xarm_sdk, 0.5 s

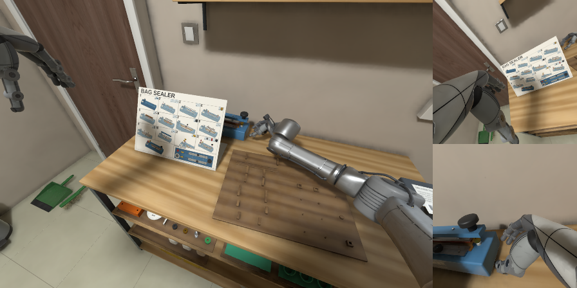R 860 -142 51, 31 64 -70, 90 -44 0, 45, tips 14 20 133, 26 82 136, 7 82 135, -11 44 70. L 474 401 413, 0 0 -100, -100 0 0, 104, tips 9 10 133, 25 -112 135, 6 -113 135, -11 -113 131. Base. Camera 140 8 568, 76 4 -65, 6 -100 0
right.set_servo_cartesian([859.9, -142.0, 50.6, 179.9, -45.8, 64.2])
right.set_gripper_position(372)
right.move_thumb(13.6, 20.1, 133.5)
right.move_index(25.6, 81.9, 135.6)
right.move_middle(6.9, 81.6, 135.2)
right.move_ring(-10.6, 43.8, 70.1)
left.set_servo_cartesian([473.5, 401.5, 412.9, 179.9, -0.2, -90.0])
left.set_gripper_position(850)
left.move_thumb(8.8, 10.0, 133.1)
left.move_index(24.9, -112.4, 134.9)
left.move_middle(6.5, -112.6, 135.3)
left.move_ring(-11.3, -113.3, 131.3)
base.move(0.0, 0.0, 0.0)

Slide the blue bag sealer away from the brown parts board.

right.set_servo_cartesian([833.1, -193.3, 100.2, 178.7, -39.8, 70.2])
right.set_gripper_position(381)
right.move_thumb(13.6, 19.2, 134.5)
right.move_index(25.4, 81.6, 135.6)
right.move_middle(6.9, 82.3, 135.9)
right.move_ring(-10.6, 43.9, 71.6)
left.set_servo_cartesian([473.1, 399.4, 413.6, 179.9, 0.0, -90.0])
base.move(-0.2, -0.5, -0.1)
